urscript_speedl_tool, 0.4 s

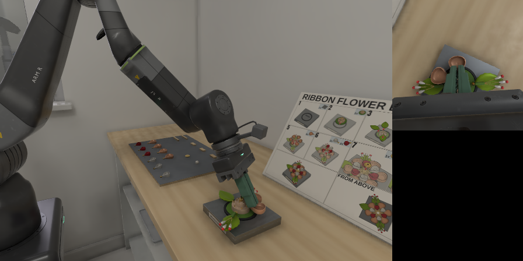R 122 291 453, 39 89 -24, -54 1 -84, 2. Base. Camera 346, 0 27 96, 100 1 0

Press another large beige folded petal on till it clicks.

speedl(in_tool([-0.007, 0.000, 0.010, 0.00, 0.00, 0.00]), a=5)
rq_move(241)
set_base([0.000, 0.000, 0.000])
